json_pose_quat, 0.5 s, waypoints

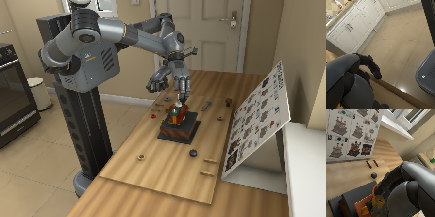R 594 -24 152, 2 -14 -99, 64 -76 12, 19, tips 16 29 123, 25 65 124, 6 65 124, -14 42 56. L 379 119 52, 0 1 -100, 33 94 1, 30, tips 17 -15 108, 27 -78 109, 6 -44 74, -13 -40 66. Base. Camera 1004 -778 610, -48 71 -52, 85 53 -7
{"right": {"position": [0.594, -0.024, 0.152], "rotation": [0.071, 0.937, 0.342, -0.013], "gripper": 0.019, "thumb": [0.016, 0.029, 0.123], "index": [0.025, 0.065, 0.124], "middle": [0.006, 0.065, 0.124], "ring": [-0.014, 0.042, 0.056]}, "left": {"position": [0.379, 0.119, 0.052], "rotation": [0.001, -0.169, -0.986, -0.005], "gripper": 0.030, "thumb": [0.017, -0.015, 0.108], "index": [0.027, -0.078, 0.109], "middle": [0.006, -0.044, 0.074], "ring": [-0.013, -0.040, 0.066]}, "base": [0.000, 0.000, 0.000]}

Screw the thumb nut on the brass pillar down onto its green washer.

{"right": {"position": [0.595, -0.024, 0.152], "rotation": [0.066, 0.876, 0.477, -0.024], "gripper": 0.022, "thumb": [0.016, 0.028, 0.123], "index": [0.025, 0.066, 0.124], "middle": [0.006, 0.066, 0.124], "ring": [-0.013, 0.042, 0.057]}, "left": {"position": [0.379, 0.120, 0.051], "thumb": [0.017, -0.014, 0.108], "middle": [0.006, -0.044, 0.075]}}
